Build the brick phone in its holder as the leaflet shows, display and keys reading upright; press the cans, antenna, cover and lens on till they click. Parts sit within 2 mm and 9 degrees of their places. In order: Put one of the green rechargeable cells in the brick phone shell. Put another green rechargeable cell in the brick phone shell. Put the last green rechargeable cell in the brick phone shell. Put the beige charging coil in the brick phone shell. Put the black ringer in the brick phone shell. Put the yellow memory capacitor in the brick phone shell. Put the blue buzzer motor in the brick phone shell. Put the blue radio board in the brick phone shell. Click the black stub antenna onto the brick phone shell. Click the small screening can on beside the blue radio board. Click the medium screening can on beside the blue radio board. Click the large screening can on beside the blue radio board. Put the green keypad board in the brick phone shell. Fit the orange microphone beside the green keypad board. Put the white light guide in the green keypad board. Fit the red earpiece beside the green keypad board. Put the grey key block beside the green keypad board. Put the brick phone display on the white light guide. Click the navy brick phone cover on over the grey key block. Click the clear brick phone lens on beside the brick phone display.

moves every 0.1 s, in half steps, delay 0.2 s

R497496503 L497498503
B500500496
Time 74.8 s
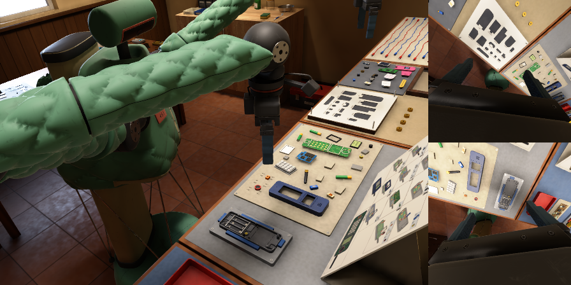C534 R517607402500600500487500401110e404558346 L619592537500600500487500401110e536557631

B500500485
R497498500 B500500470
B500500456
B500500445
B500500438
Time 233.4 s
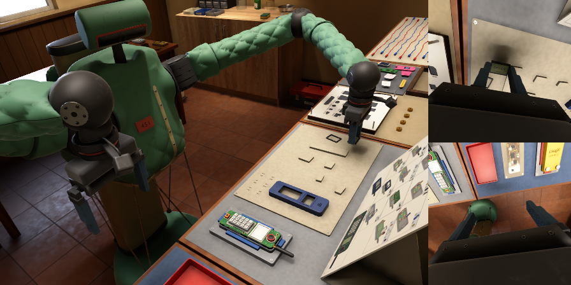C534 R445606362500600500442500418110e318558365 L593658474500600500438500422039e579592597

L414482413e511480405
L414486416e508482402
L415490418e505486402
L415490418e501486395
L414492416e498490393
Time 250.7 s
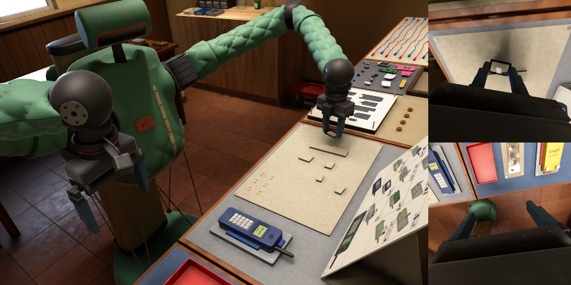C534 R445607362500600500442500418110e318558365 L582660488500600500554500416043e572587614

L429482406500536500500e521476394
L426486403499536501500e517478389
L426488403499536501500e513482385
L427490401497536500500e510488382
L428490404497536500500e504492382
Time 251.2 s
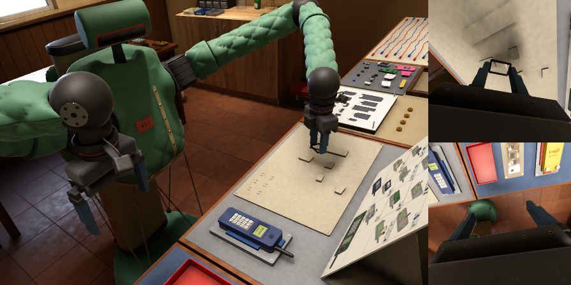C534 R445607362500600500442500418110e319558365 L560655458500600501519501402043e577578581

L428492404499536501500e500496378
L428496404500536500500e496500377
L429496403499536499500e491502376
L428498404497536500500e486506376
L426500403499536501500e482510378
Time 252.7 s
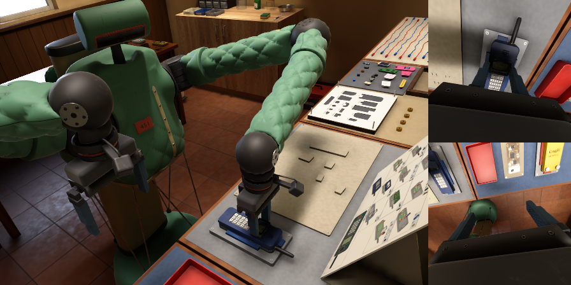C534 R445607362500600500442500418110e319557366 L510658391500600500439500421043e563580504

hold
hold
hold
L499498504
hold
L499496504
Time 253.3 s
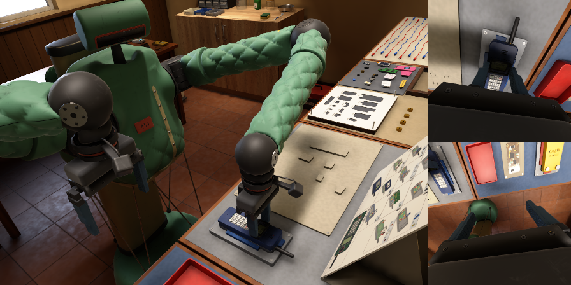C534 R445607362500600500442500418110e319557366 L510658391500600500439500421043e563581504

hold
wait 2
L500504503499502499500
L500510503
L500508503499500499500
L499504501
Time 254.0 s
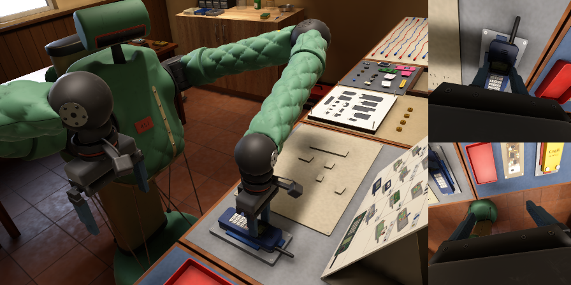C534 R445607362500600500442500418110e319557366 L510659391501600500438500421043e563581504

hold
hold
L500498503500500500510
L500498503500500500505
hold
hold
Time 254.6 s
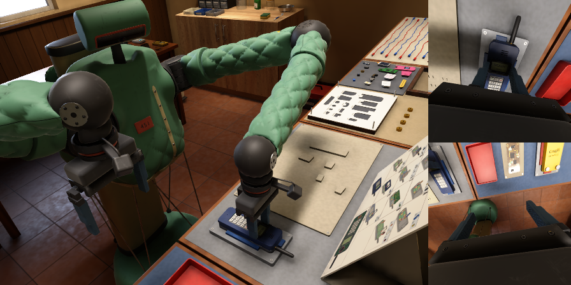C534 R445607362500600500442500418110e319557366 L510660391501600499438500421043e563581504

hold
L500490503
L500482503501498501474
hold
L500494503
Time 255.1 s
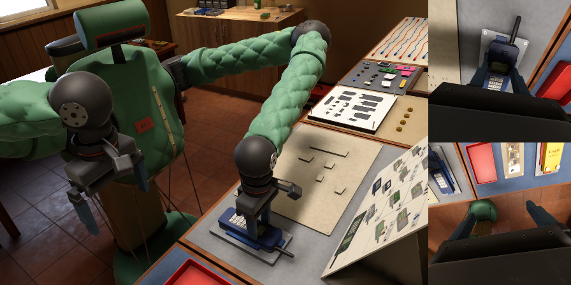C534 R445607362500600500442500418110e319557366 L510659391501600500438500421039e563581504

hold
hold
L500500503
L500504503
L497506503
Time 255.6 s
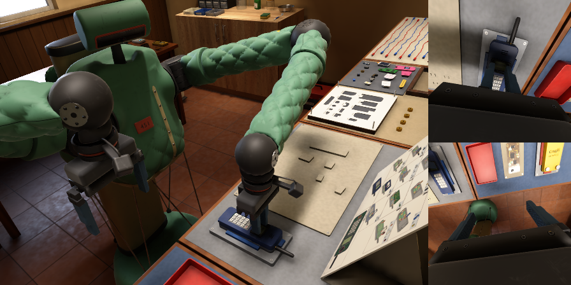C534 R445607362500600500442500418110e319557366 L510658391500600500439500421022e563581504

L497506503
L500508503
L501500501
hold
hold
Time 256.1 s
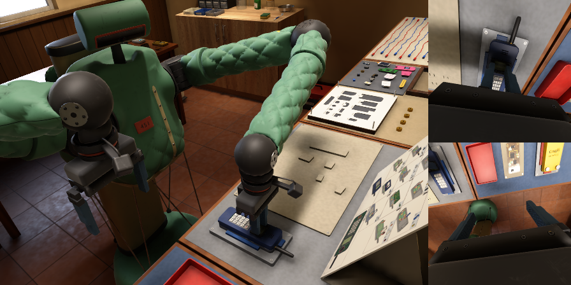C534 R445607362500600500442500418110e319557366 L510659392500600500439500421022e563581504

hold
hold
hold
hold
hold
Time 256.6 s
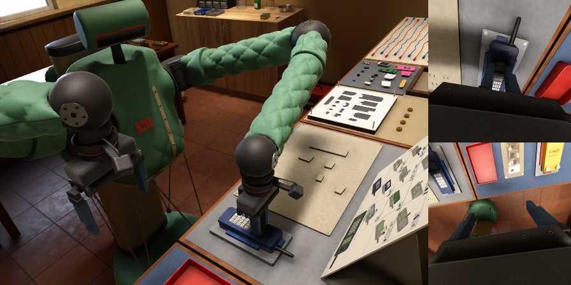C534 R445607362500600500442500418110e319557366 L510659391500600500439500421022e563581504

L497498503500498500500
L497498503500496500500
L500498503499494499500
L500498503
L500500503500498500500
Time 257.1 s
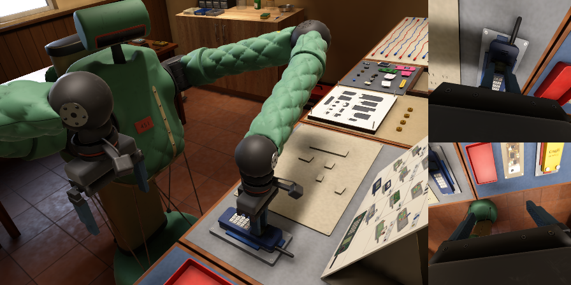C534 R445607362500600500442500418110e319557366 L510659391501600500441500419022e563581504

L500502503
L500504503
L500506503
L499506501
L499508501
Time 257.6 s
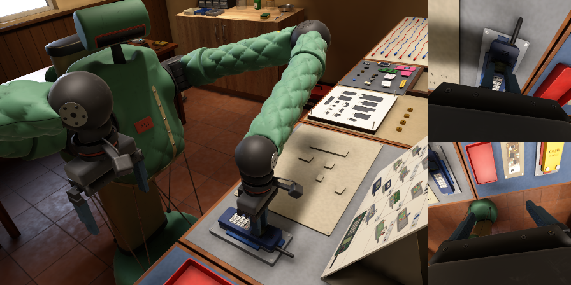C534 R445607362500600500442500418110e319557366 L510659391501600500442500419022e563581504

hold
L500510503
hold
hold
hold
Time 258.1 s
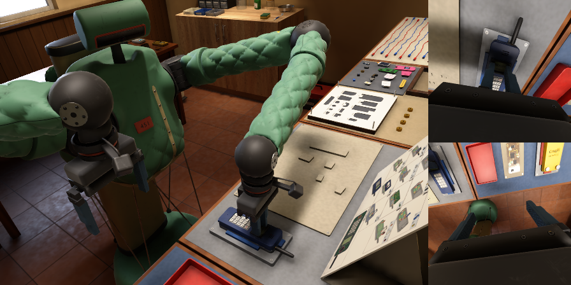C534 R445607362500600500442500418110e319557366 L510659391501600500442500419022e563582504

hold
hold
hold
hold
hold
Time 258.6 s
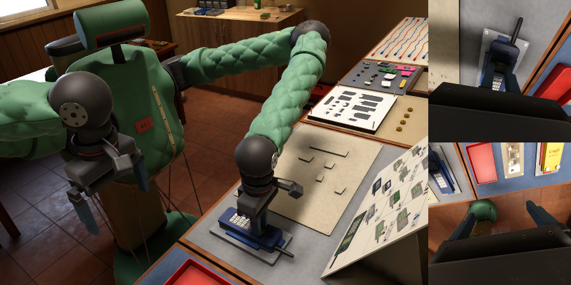C534 R445607362500600500442500418110e319557366 L510659391500600500442500419022e563582504

hold
L499504504
L499500504
L499492504
L499480504500500500540
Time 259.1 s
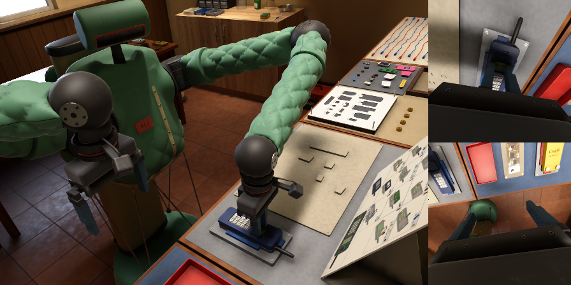C534 R445607362500600500442500418110e319557366 L510659391500600500442500419022e563582504

L498462514500500500540
L497448527500500500540
L498430541497500500540e503468530
L495418550500500500540e503460538
L497422551500500500540e503468535
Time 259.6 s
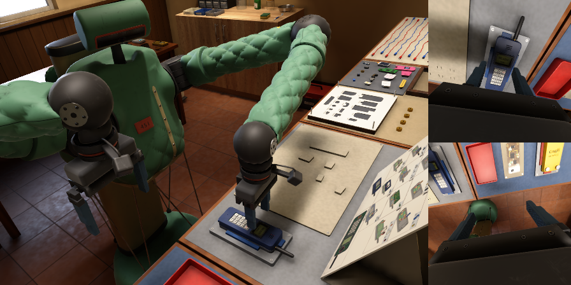C534 R445607362500600500442500418110e319557366 L510649396500600500442500419062e564575510

L495436544500500500540e503476530
L497456536500500500522e502486521
L497474527e501492511
L499486516e501502501
Le501508493
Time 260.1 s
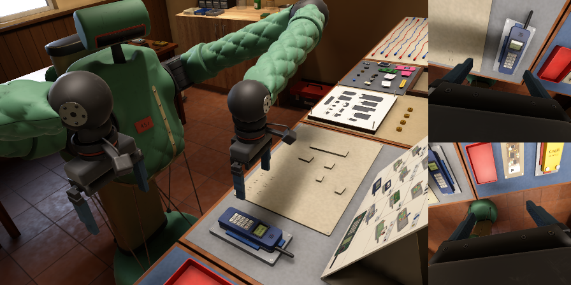C534 R445607362500600500442500418110e319557366 L509634406501600500442500419110e565568519

hold
hold
hold
hold
hold
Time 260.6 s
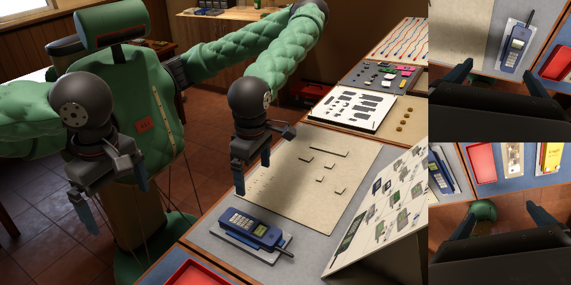C534 R445607362500600500442500418110e319557366 L509633407501600500442500419110e565567520

hold
hold
hold
hold
hold
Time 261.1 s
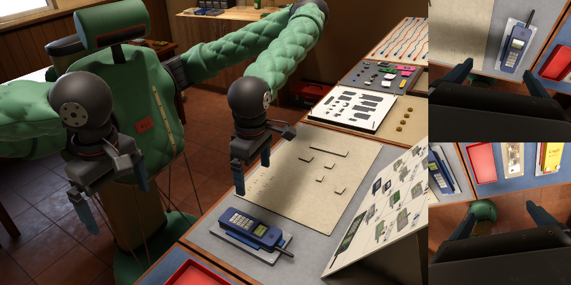C534 R445607362500600500442500418110e319557366 L509633407501600500442500419110e565567520

done
